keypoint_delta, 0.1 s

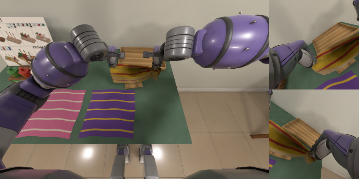R 103 336 338, 0 100 6, 2 -6 100, 0, tips 15 30 124, 20 45 124, 3 43 123, -13 47 122. L -103 336 338, 0 100 6, -2 6 -100, 0, tips 13 -44 122, 17 -51 125, 3 -44 123, -12 -47 121. Base. Head 0 60. Camera 521, 0 87 50, 100 0 0

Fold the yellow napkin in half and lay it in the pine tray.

R506498520500500510500498509t503528489i499487493m501495497r500500500 L505497520500500511500499510t504481491i502514494m502505497r500500500 B500500500
